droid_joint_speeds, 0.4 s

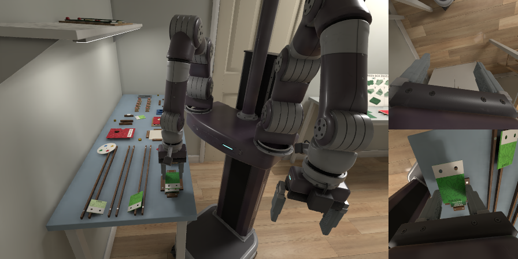R joints -30 17 38 110 0 16 155, 316 -38 85, -1 -1 -100, 83 -56 0, 51. L joints 41 1 20 123 0 36 -8, 272 373 220, 1 0 -100, -55 84 0, 94. Torso joints 722. Base. Camera 649 416 586, -60 -64 -48, -75 66 6

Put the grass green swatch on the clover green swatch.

[0.19, -0.21, 0.14, 0.31, -0.01, -0.24, -0.17, 0.52, 0.00, 0.00, 0.00, 0.00, 0.00, 0.00, 0.00, 0.00, 0.000, 0.000, 0.000, 0.000]
